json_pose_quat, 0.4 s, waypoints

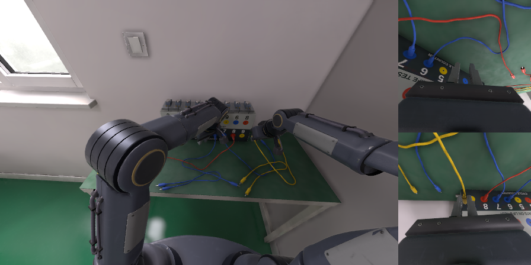R 527 -230 897, 50 11 -86, -20 98 0, 10. L 510 18 882, 27 19 -94, -60 80 -1, 22. Base. Camera 56 4 1335, 75 5 -66, 6 -100 0
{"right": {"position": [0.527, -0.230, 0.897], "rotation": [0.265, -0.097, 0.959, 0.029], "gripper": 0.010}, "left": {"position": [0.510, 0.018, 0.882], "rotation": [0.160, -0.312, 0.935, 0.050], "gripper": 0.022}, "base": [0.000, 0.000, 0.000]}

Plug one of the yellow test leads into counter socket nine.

{"right": {"position": [0.538, -0.193, 0.895], "rotation": [0.268, -0.007, 0.963, 0.004], "gripper": 0.000}, "left": {"position": [0.480, 0.130, 0.880], "rotation": [0.192, -0.538, 0.810, 0.131]}}
